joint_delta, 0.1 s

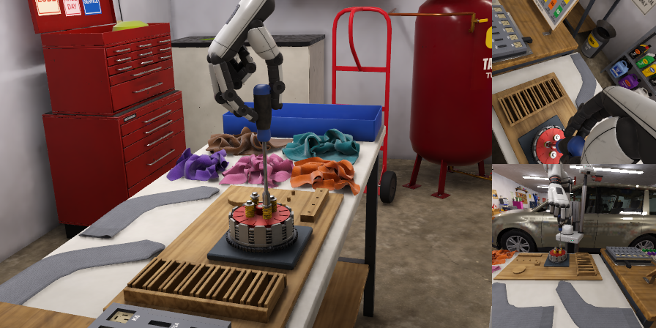R joints -12 16 76 -15 87 -61, 607 158 304, -24 -24 -94, 66 67 -34, 26, tips 21 42 176, 34 90 178, 9 88 178, -15 60 80, -31 60 72. Torso joints 453. Base. Camera 11 933 506, 61 -74 -30, -78 -63 -4

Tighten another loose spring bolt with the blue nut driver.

R488474534451452755485t502518495i498490497m500492497r500500500l501500500 B500500500
